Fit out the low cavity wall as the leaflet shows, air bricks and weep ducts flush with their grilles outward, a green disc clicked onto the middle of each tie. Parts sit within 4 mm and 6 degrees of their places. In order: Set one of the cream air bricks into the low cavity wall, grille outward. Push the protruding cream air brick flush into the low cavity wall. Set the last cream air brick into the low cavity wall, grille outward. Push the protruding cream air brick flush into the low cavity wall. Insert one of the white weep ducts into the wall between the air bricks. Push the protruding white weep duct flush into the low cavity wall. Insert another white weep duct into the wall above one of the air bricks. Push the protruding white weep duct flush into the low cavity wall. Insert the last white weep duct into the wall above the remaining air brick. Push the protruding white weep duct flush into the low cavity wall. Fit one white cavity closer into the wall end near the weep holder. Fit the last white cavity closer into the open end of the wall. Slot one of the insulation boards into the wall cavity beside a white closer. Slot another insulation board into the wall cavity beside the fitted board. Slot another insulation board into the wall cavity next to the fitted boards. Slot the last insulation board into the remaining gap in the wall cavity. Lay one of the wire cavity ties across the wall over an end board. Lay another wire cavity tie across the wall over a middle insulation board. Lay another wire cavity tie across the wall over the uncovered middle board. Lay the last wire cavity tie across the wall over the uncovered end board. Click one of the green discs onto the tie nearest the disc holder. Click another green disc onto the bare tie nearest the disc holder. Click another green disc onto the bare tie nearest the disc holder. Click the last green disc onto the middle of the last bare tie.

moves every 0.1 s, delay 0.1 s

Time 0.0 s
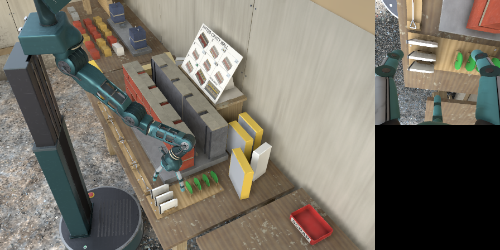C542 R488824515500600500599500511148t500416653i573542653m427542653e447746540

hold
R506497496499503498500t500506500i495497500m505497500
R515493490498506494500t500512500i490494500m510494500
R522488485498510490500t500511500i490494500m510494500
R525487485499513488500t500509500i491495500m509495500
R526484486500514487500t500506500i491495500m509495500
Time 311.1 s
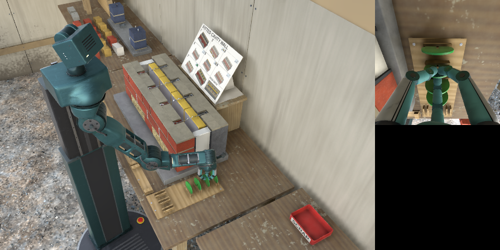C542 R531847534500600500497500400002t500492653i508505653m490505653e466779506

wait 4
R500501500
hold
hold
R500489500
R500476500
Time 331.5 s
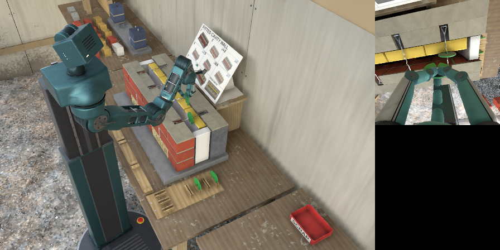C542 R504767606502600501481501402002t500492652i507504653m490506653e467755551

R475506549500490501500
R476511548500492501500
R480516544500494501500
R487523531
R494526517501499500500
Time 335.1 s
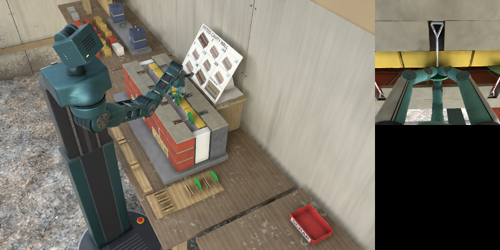C542 R492794633501600499495499400003t500491650i508505652m490506652e456752561

hold
hold
hold
hold
R499502500
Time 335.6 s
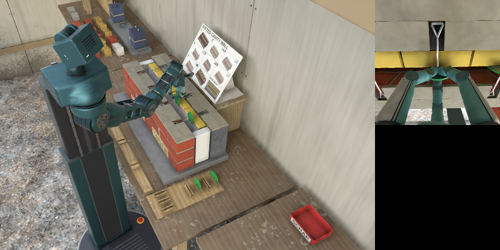C542 R492794633501600499495499400003t500492653i508505653m490506653e456752561

R499504500
hold
R500502499
hold
hold
Rt500488498i509505499m491505499
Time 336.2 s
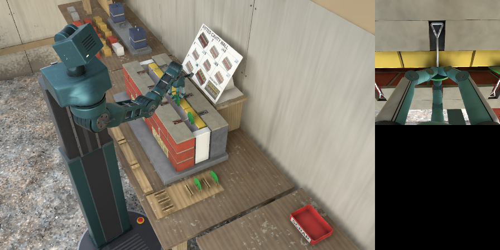C542 R491794633501600499495499400002t500492653i508505653m490506653e456752561

hold
Rt500488497i509505499m491505499
Rt500490500i509505501m488507501
Rt500496502i504502501m484509503
Rt500500503i501501502m483510506
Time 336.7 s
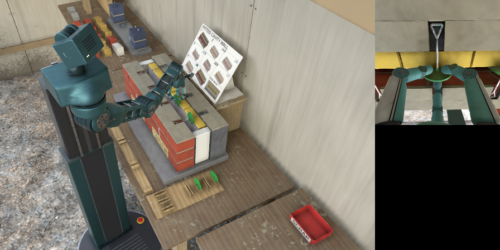C542 R492795633501600499495499400023t500478650i517510651m484509649e456752561

Rt500503502i499499501m490506505
Rm497501504
Rt500501500m507496500
Rm508495499
Rm506497498
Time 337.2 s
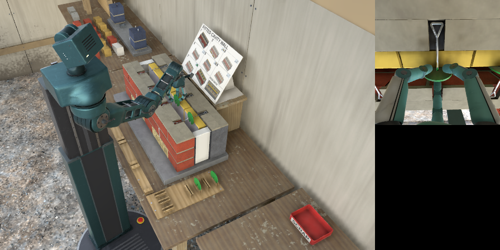C542 R491795632501600499495499400030t500479653i518511653m476514654e456752561

hold
Rm502499499
R500494500m502499499
R500479500m503498499
R503466497m502499500
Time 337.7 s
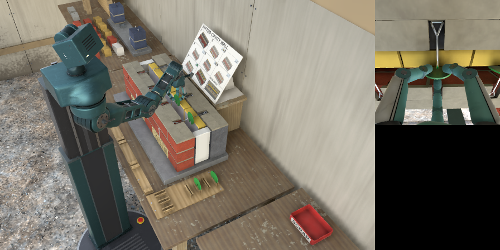C542 R491793632501600499495499400026t500479653i518511653m481511652e456752561

R510463487m501500500
R519468475500501500500m499501500
R528478464500502499500i501500499
R533488457500503499500
R534494453501503499500
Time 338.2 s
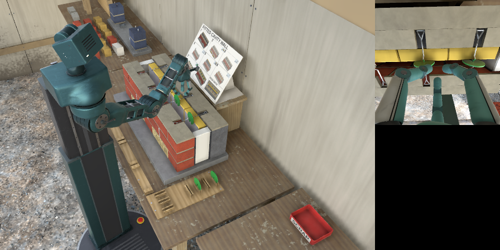C542 R502777619502600500493500400026t500479653i518511652m481511652e463751557

R533496452501504499500
R530497451501505499500
R528499450500505499500
R527501450500505499500
R528503449499506500500
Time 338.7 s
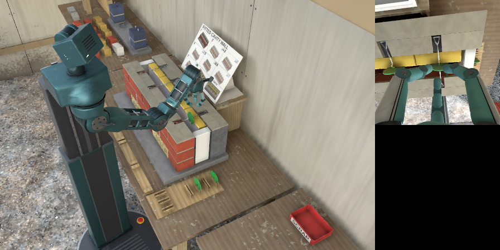C542 R518776594504600501485502401027t500479653i519511652m481511652e471758542

R528506450498506501500
R529509451498505502500
R530512453498504503500
R530516454497504503500
R531518456497503503500
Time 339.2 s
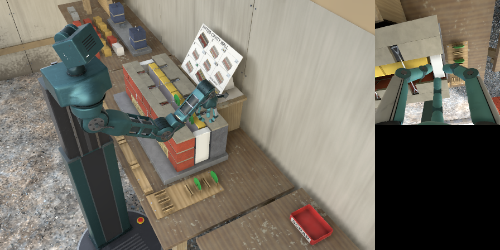C542 R534782568500600498476498403027t500479653i519511652m481511652e479759528

R531521457498502502500
R531523458498501501500
R528525460498501501500
R523523466
R516518474
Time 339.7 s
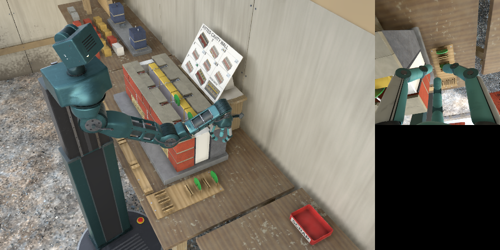C542 R548794547497600495474494404027t500479653i519511652m481511652e485757517

R508510487
R502503496500500500500
hold
hold
R500501501
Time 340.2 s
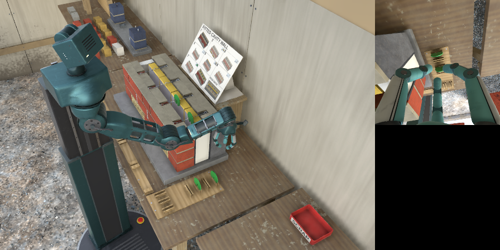C542 R551796544497600495474494404027t500479653i519511652m481511652e486756515

R500506500e500507501
R500514500e500515500
R499522500e499522500
R500527500e499523500
R500526500e499523500
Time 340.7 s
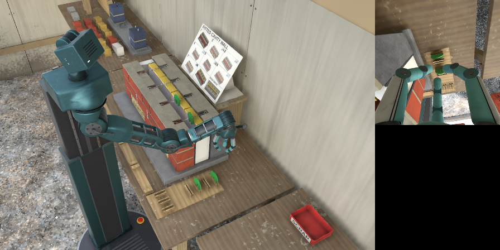C542 R551805544497600495474494404027t500479653i519511652m481511652e486764515

R500523500e500522500
R500520500e500522500
R500521500e500522500
R500520500e500522500
R500516500e501521500
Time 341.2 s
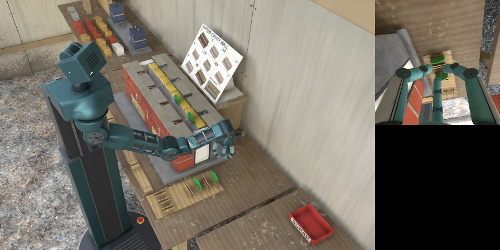C542 R551817544497600495474494404027t500479653i519511652m481511652e486776515

R500508500
hold
hold
hold
hold
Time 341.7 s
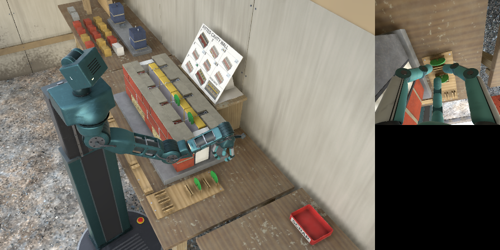C542 R551818544497600495474494404027t500479653i519511652m481511652e486778515

R494513497501497500500
R488526494502493499500
R484534492503488499500
R484533492503485498500
R486531493503487499500
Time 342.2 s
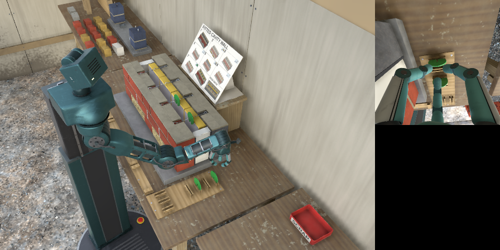C542 R546829542499600498485497401027t500479653i519511652m481511652e482785513

R490527495502491499500
R495517498
hold
hold
hold
R499511500
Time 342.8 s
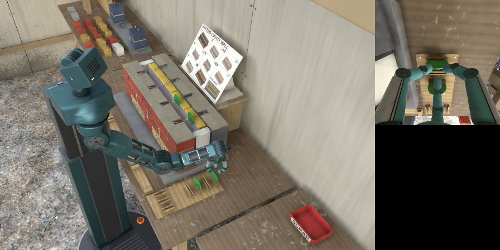C542 R542838540500600500496500400027t500479653i519511652m481511652e478791510

R499521500
R499524500
R500517500
R500509500
R500503500
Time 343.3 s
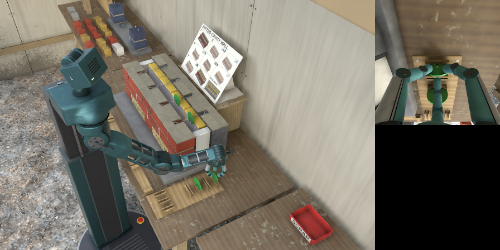C542 R542847540500600500496500400027t500479653i519511652m481511652e477792510

hold
hold
Rt500513500i491495501m512493498
hold
Ri490494500m513493497
Rt500504499m510494496
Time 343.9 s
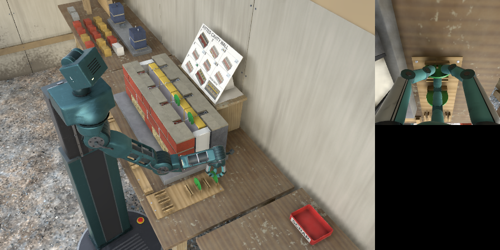C542 R542847540500600500496500400008t500489653i512507653m490506652e477792510

Rt500506498i494496498m514492493
Rt500508497i491495497m514492493
Rt500510496i489494495m514492493
Rt500511495i487492493
Rt500512494i486492491
